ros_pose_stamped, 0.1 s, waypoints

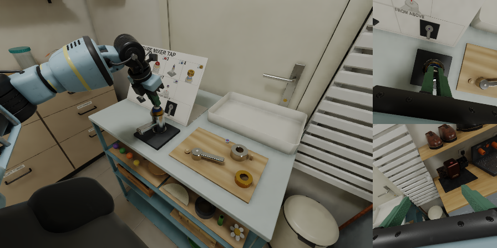R 380 -453 470, 93 -11 -35, -17 -98 -14, 110. L 554 468 150, 34 1 -94, 1 -100 0, 8. Base. Head 37 38. Camera 197 52 463, 63 48 -61, 61 -80 0
right_pose: {position: {x: 0.3795, y: -0.4528, z: 0.4696}, orientation: {x: -0.816, y: 0.108, z: -0.568, w: 0.008}}
right_gripper: {position: 0.1100}
left_pose: {position: {x: 0.5541, y: 0.4679, z: 0.1498}, orientation: {x: -0.985, y: -0.005, z: -0.174, w: 0.003}}
left_gripper: {position: 0.0079}
base: {forward: 0.0000, left: 0.0000, turn_left: 0.000}
head: {pan: 0.650, tilt: 0.662}

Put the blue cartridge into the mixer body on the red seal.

right_pose: {position: {x: 0.3795, y: -0.4531, z: 0.4697}, orientation: {x: -0.817, y: 0.108, z: -0.567, w: 0.008}}
left_pose: {position: {x: 0.5544, y: 0.4681, z: 0.1497}, orientation: {x: -0.985, y: -0.009, z: -0.172, w: 0.000}}
left_gripper: {position: 0.0179}
base: {forward: 0.0000, left: -0.0001, turn_left: 0.000}
head: {pan: 0.641, tilt: 0.662}
